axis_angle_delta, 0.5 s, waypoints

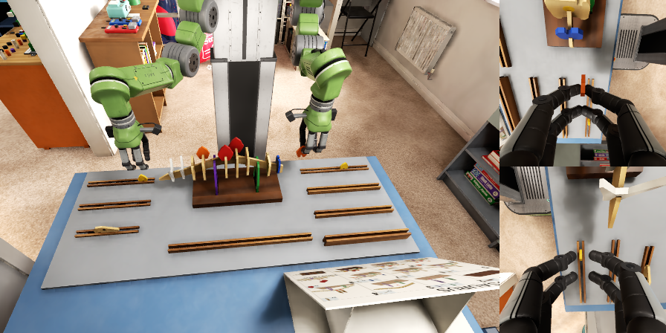R 409 -364 113, 0 1 -100, 100 -1 0, 18, tips 18 -17 146, 18 17 147, -18 16 146, -18 -17 146. L 433 151 159, -1 1 -100, -100 0 1, 0, tips 18 7 146, 18 -8 146, -18 -6 145, -18 4 145. Base. Camera 987 -115 698, -67 10 -74, 11 99 4

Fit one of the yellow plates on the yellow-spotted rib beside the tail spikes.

right position: -0.5 -3.5 -4.2; rotation: -0.90 0.10 0.42 0.5; gripper: 1.7; thumb: 0.0 0.0 0.0; index: 0.0 0.0 0.0; middle: 0.0 0.0 0.0; ring: 0.0 0.0 0.0
left position: 2.8 -12.3 6.5; rotation: -0.73 -0.66 -0.16 0.9; thumb: 0.0 -2.6 -1.7; index: 0.0 3.7 -2.6; middle: 0.0 3.4 -2.5; ring: 0.0 -3.4 -2.5
base: 0.0 0.0 0.0
